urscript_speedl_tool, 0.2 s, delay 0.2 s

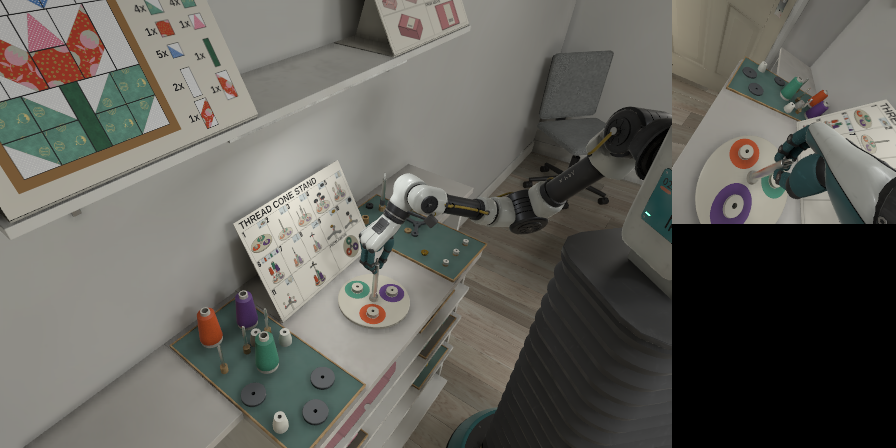R 116 806 874, 1 100 0, -84 0 -54, 5, tips 15 38 124, 24 60 125, 6 55 124, -10 41 58, -21 40 53. Base. Camera 941, 1 61 80, 100 -1 0

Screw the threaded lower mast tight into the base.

speedl(in_tool([0.000, -0.002, 0.003, -0.03, -0.01, 1.97]), a=5)
rq_move(255)
set_thumb([0.000, 0.000, 0.000])
set_index([0.000, 0.000, 0.000])
set_middle([0.000, 0.000, 0.000])
set_ring([0.000, 0.000, 0.000])
set_little([-0.002, 0.004, -0.010])
set_base([0.000, 0.000, 0.00])
